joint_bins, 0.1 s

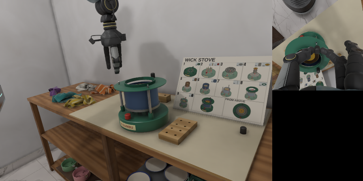R joints -22 23 -15 112 11 45 -70, 644 106 292, 1 3 -100, 34 94 3, 16, tips 0 -22 175, 30 95 176, 0 17 177, -30 95 176. Torso joints 597. Camera 294 -673 419, 47 83 -28, 85 -52 -12

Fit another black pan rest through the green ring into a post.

129 130 129 129 129 125 127 2 128 128 128 128 128 128 128 128 128 128 128 128 128
